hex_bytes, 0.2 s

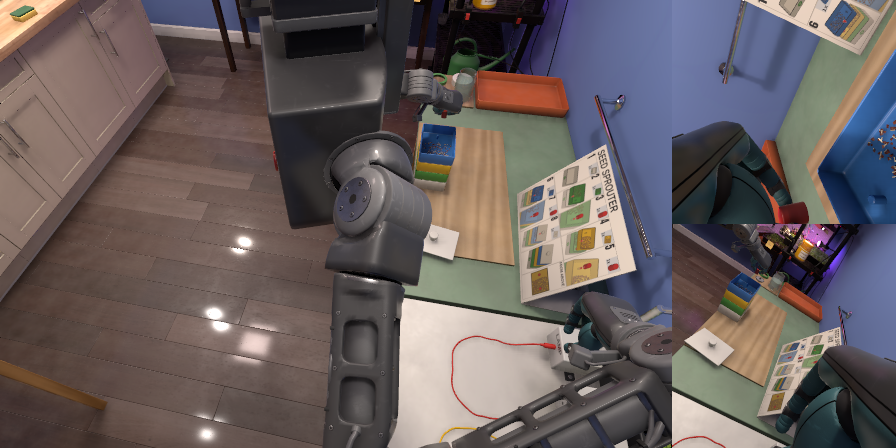R 355 580 198, 0 100 0, 33 0 95, 6, tips 15 32 125, 16 62 126, 6 43 74, -10 40 66. L 344 791 1019, 9 80 60, -99 2 12, 6, tips 16 -32 124, 16 -63 125, 7 -43 71, -10 -40 63. Base. Camera 1775, -1 81 59, 100 2 0

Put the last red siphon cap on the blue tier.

800800800800800800EF48008008008008008008008008008008008009A085D80F8755CA870F27800800800800800800800800800800800800800800800
